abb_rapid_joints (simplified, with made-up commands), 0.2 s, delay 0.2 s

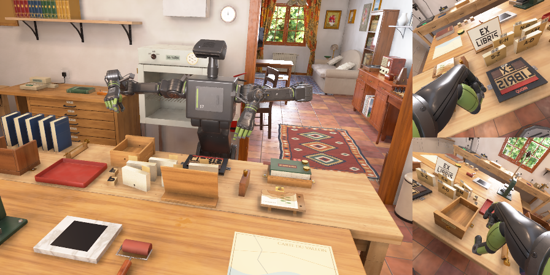R joints 135 98 -111 111 102 -65 11, 415 -395 194, 13 31 -94, 97 14 18, 30, tips 16 16 107, 16 78 108, 6 43 75, -10 40 66, -21 39 59. L joints 116 67 -108 124 77 -58 70, 454 198 136, -1 -31 -95, -100 -2 2, 0, tips 21 -44 80, 17 -48 125, 6 -44 74, -10 -40 66, -23 -39 59. Torso joints 379. Base. Camera 1780 324 643, -92 -18 -36, -21 98 3
T_ROB_R: MoveAbsJ [134.5,97.7,-110.6,111.5,102.2,-65.0,11.4], v10, fine, tool0;
T_ROB_R: g_MoveTo 29.8;
T_ROB_R: Set_thumb [16.4,15.9,106.9];
T_ROB_R: Set_index [15.8,78.2,107.9];
T_ROB_R: Set_middle [6.4,43.3,74.6];
T_ROB_R: Set_ring [-10.1,40.0,65.9];
T_ROB_R: Set_little [-21.2,39.3,59.2];
T_ROB_L: MoveAbsJ [116.3,66.9,-107.6,124.3,77.3,-58.0,70.4], v10, fine, tool0;
T_ROB_L: g_MoveTo 0.0;
T_ROB_L: Set_thumb [21.1,-44.4,80.0];
T_ROB_L: Set_index [17.4,-47.7,124.5];
T_ROB_L: Set_middle [6.1,-43.7,74.4];
T_ROB_L: Set_ring [-10.1,-40.4,66.2];
T_ROB_L: Set_little [-22.5,-38.6,59.4];
Set_torso [379.3];
Set_base [0.0,0.0,0.0];

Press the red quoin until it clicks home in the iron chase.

T_ROB_R: g_MoveTo 29.7;
T_ROB_R: Set_thumb [16.3,15.6,106.5];
T_ROB_R: Set_index [15.5,78.3,107.9];
T_ROB_R: Set_middle [6.5,43.4,74.7];
T_ROB_R: Set_ring [-10.2,39.9,65.8];
T_ROB_R: Set_little [-20.8,39.4,59.3];
T_ROB_L: MoveAbsJ [116.2,66.7,-107.6,124.5,76.9,-58.1,70.8], v10, fine, tool0;
T_ROB_L: Set_thumb [21.8,-45.0,80.5];
T_ROB_L: Set_index [17.6,-47.4,124.9];
T_ROB_L: Set_middle [6.1,-43.6,74.7];
T_ROB_L: Set_ring [-10.0,-40.5,66.2];
T_ROB_L: Set_little [-22.1,-38.6,60.0];
Set_base [0.1,0.2,0.0];
